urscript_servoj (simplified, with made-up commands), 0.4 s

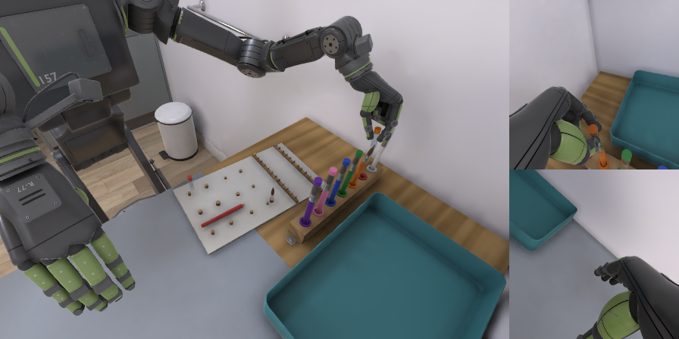R joints 73 34 -57 109 -132 99 -122, 524 -130 245, 0 0 -100, 100 0 0, 96, tips 15 -12 123, 21 106 124, 4 106 125, -13 107 122, -28 104 102. L joints 51 44 -19 78 39 -75 54, 646 414 216, 31 -36 -88, -76 -65 0, 0, tips 8 -40 122, 18 -58 125, 7 -45 63, -10 -43 56, -22 -42 51. Torso joints 426. Base. Camera 769 -98 570, -48 49 -73, 70 71 2
right: servoj([1.2687, 0.5992, -0.9887, 1.9003, -2.2965, 1.7296, -2.1338])
right: rq_move(0)
right: set_thumb([0.015, -0.012, 0.123])
right: set_index([0.021, 0.106, 0.124])
right: set_middle([0.004, 0.106, 0.125])
right: set_ring([-0.013, 0.107, 0.122])
right: set_little([-0.028, 0.104, 0.102])
left: servoj([0.8890, 0.7672, -0.3296, 1.3612, 0.6865, -1.3049, 0.9488])
left: rq_move(255)
left: set_thumb([0.008, -0.040, 0.122])
left: set_index([0.018, -0.058, 0.125])
left: set_middle([0.007, -0.045, 0.063])
left: set_ring([-0.010, -0.043, 0.056])
left: set_little([-0.022, -0.042, 0.051])
set_torso([0.426])
set_base([0.000, 0.000, 0.0000])

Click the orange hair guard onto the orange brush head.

right: servoj([1.2672, 0.5997, -0.9895, 1.9002, -2.2977, 1.7280, -2.1337])
left: servoj([0.8164, 0.7817, -0.3403, 1.3643, 0.6911, -1.2280, 0.9643])
left: rq_move(254)
left: set_thumb([0.014, -0.048, 0.120])
left: set_index([0.017, -0.049, 0.122])
left: set_middle([0.007, -0.045, 0.062])
left: set_ring([-0.010, -0.043, 0.055])
left: set_little([-0.022, -0.042, 0.050])
set_base([0.000, 0.000, -0.0002])
